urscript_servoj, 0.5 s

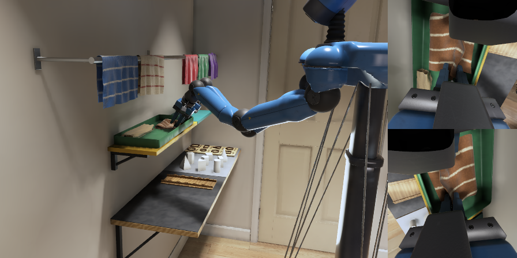R joints 11 45 91 14 -104 -96, 720 -292 1116, 54 13 -83, 84 -1 55, 9. L joints -35 62 54 -9 -83 -61, 722 -192 1115, 53 -18 -83, -84 2 -55, 21. Torso joints 667. Base. Camera 213 1439 1468, 24 -95 -22, -97 -25 2
servoj([0.1995, 0.7818, 1.5897, 0.2445, -1.8158, -1.6700]) # right
rq_move(229) # right
servoj([-0.6121, 1.0816, 0.9474, -0.1583, -1.4492, -1.0596]) # left
rq_move(199) # left
set_torso([0.667])
set_base([0.000, 0.000, 0.0000])

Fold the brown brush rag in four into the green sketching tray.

servoj([0.2012, 0.7768, 1.6232, 0.2470, -1.8390, -1.6652]) # right
rq_move(193) # right
servoj([-0.6193, 1.0595, 1.0084, -0.1660, -1.4768, -1.0604]) # left
rq_move(196) # left
